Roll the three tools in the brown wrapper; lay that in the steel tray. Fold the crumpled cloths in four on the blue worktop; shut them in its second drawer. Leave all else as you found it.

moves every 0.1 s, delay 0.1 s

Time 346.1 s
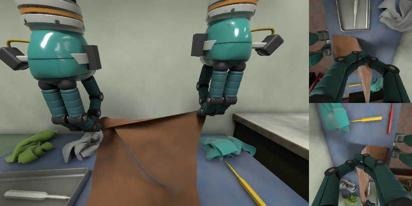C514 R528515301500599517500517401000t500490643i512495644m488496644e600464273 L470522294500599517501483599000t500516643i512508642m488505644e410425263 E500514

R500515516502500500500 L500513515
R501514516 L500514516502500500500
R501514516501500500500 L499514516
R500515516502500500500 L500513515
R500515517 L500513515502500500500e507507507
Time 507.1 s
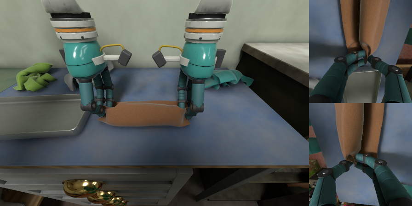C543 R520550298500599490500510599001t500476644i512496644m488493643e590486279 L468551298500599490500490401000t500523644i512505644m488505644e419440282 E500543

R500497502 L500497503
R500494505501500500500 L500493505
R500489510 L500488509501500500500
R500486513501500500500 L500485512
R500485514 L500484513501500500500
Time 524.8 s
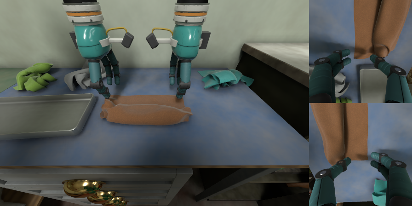C543 R517547314500600499500501600044t500470645i512531647m488531647e584483282 L468548313500600499500499400043t500530645i512469646m488471647e421440282 E500543

R500510502t500510498i500493499m500493499e498501500 L498510501t500493499i500505499m500506499
R500510501t500502500i500498500m500498500 L499510501499500500500t500498500i500501500m500502500
R499510501t500498501 L499511501t500493499i500505499m500506499
R499511501499500500500t500495501 L500511500t500503501i500500501m500498501
R500508501i500501500 L500508500
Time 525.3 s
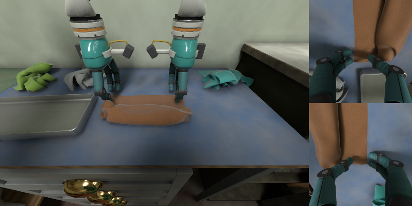C543 R516552315500600499500501600037t500473645i512527647m488527646e583485282 L467553313500600498500498400034t500525645i512473646m488476646e421444283 E500543

R501505500 L500505500
R500503499 Lm500498500
hold
R500501500
Rm500501500 Lt500501500
Rt500504500i500496500m500496500 Lt500496500i500505500m500504500
R500501499t500505500 Lt500495500m500505500
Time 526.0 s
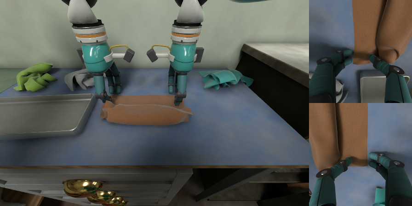C543 R517554315500600498500502600040t500471645i512528646m488527646e582486282 L467555313500600498500498400039t500529646i512472647m488473647e421446284 E500543

Ri500496500m500496500 L500501499t500495500i500506500m500505500
Rt500505500i500495500m500495500 Lt500494500i500506500m500505500
Rt500505500m500496500 Lt500494500i500506500m500505500
Rt500505500i500495500m500496500 Lt500499500i500506500m500505500
Rt500505500i500495500m500496500 Li500506500m500505500
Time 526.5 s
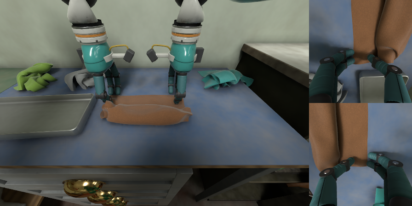C543 R516554315500600499500501600029t500478645i512526647m488521646e582486282 L468555313500600498500498400029t500525646i512478647m488479647e421446284 E500543

Rt500504500i500495500m500496500 L500502502501500500500t500500499i500506500m500505500
Rt500504500i500494500m500496500 Li500506500m500505500
Rt500504500m500496500 Li500506500m500506500
Rt500504500i500494499m500496500 Lt500499500i500506500m500506500
Rt500504500i500493499m500495500 Li500507500m500506500
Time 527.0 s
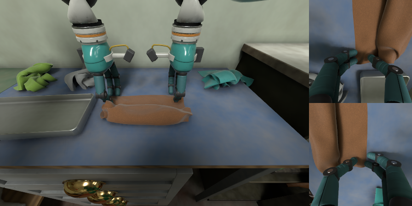C543 R516553315500600499500501600018t500485645i512523647m488516646e582486282 L468555314500600499500499400023t500526646i512485647m488486647e421446284 E500543

Rt500504500m500495500 Li500507499m500506499
Rt500504500i500495500m500495500 Li500508499m500506500
Rt500504500i500495500m500499500 Li500508499m500506500
Rt500504500i500495500 Li500507499m500505500
Rt500504500i500495500 Li500506499m500506499
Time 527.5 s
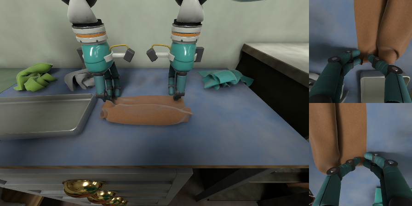C543 R516553315500600499500501600006t500491645i512515647m488514647e582486282 L468555314500600499500499400014t500525646i512493647m488494647e421446284 E500543

Rt500504500i500495500 Li500506500
Rt500504500i500495500 Lt500496499i500502499m500504498
Rt500504500i500494500 Lt500493498i500504498m500504498
Ri500494500 Lt500493498m500503498
Ri500497499m500498499
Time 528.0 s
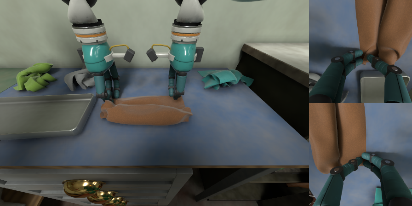C543 R516553315500600499500501600000t500497645i512511647m488514647e582486282 L468555313500600499500499400008t500523645i512497646m488499646e422446284 E500543

Rt500504498i500494498m500495499
Rt500505497i500494497m500494498
hold
Rm500497499
Rt500503499 L499501499
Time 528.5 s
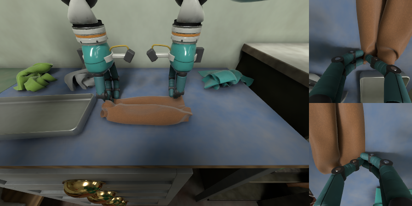C543 R516553315500600498500502600000t500500644i512508646m488509646e582486282 L468555313500600498500498400003t500520644i512499646m488501645e421446284 E500543

R500501498
hold
L500501499i500502499m500501500
R500502499
L500501498t500498500
R501501498 Lm500501500
